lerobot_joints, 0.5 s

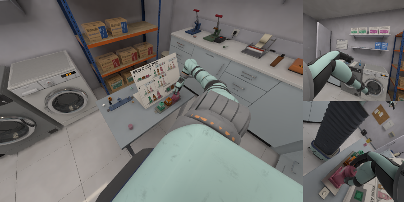R joints 1 63 10 54 139 -127 -76, 252 -600 92, 1 0 -100, 8 100 0, 36, tips 13 15 104, 20 64 105, 5 64 105. L joints -45 55 69 130 118 -45 49, 284 451 471, 65 -61 -46, -76 -51 -40, 81, tips 13 10 103, 18 -89 104, 3 -89 105. Torso joints 410. Base. Head -49 51. Camera 44 -58 656, 41 -47 -78, -75 -66 1
{"right_j1.pos": 0.6, "right_j2.pos": 63.2, "right_j3.pos": 10.1, "right_j4.pos": 54.4, "right_j5.pos": 139.4, "right_j6.pos": -126.7, "right_j7.pos": -75.8, "right_grip.pos": 45, "right_thumb_x.pos": 12.8, "right_thumb_y.pos": 15.2, "right_thumb_z.pos": 104.1, "right_index_x.pos": 20.3, "right_index_y.pos": 63.9, "right_index_z.pos": 105.1, "right_middle_x.pos": 5.2, "right_middle_y.pos": 63.7, "right_middle_z.pos": 105.0, "left_j1.pos": -45.4, "left_j2.pos": 55.3, "left_j3.pos": 68.9, "left_j4.pos": 130.4, "left_j5.pos": 117.5, "left_j6.pos": -44.5, "left_j7.pos": 48.8, "left_grip.pos": 100, "left_thumb_x.pos": 12.7, "left_thumb_y.pos": 10.3, "left_thumb_z.pos": 103.3, "left_index_x.pos": 17.8, "left_index_y.pos": -89.0, "left_index_z.pos": 104.3, "left_middle_x.pos": 3.4, "left_middle_y.pos": -89.5, "left_middle_z.pos": 105.3, "t1.pos": 409.5, "forward.pos": 0.0, "left.pos": 0.0, "turn_left.pos": 0.0, "pan.pos": -48.6, "tilt.pos": 51.0}

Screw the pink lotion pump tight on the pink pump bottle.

{"right_j1.pos": 7.5, "right_j2.pos": 63.8, "right_j3.pos": 3.3, "right_j4.pos": 50.1, "right_j5.pos": 141.9, "right_j6.pos": -138.6, "right_j7.pos": -81.8, "right_grip.pos": 34, "right_thumb_x.pos": 12.9, "right_thumb_y.pos": 17.6, "right_thumb_z.pos": 104.2, "right_index_x.pos": 20.3, "right_index_y.pos": 56.6, "right_index_z.pos": 105.1, "right_middle_x.pos": 5.2, "right_middle_y.pos": 62.0, "right_middle_z.pos": 105.2, "left_j1.pos": -45.4, "left_j2.pos": 55.3, "left_j3.pos": 68.9, "left_j4.pos": 130.4, "left_j5.pos": 117.5, "left_j6.pos": -44.5, "left_j7.pos": 48.8, "left_grip.pos": 100, "left_thumb_x.pos": 12.7, "left_thumb_y.pos": 10.2, "left_thumb_z.pos": 103.3, "left_index_x.pos": 17.8, "left_index_y.pos": -89.0, "left_index_z.pos": 104.3, "left_middle_x.pos": 3.4, "left_middle_y.pos": -89.4, "left_middle_z.pos": 105.3, "t1.pos": 409.5, "forward.pos": 0.0, "left.pos": -0.1, "turn_left.pos": 0.0, "pan.pos": -48.5, "tilt.pos": 51.0}
